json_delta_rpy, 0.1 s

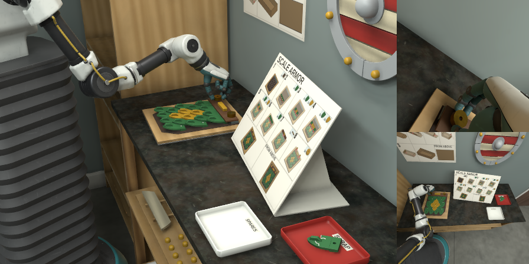R 530 -381 49, 0 1 -100, 88 -47 0, 20, tips 15 30 124, 24 64 125, 6 66 125, -9 40 59, -21 39 53. Base. Camera -675 -1574 748, 61 66 -44, 72 -69 -4

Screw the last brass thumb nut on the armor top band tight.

{"arm": {"rotation": {"roll": 0.1, "pitch": -0.1, "yaw": -10.1}, "grip": 0.05}}
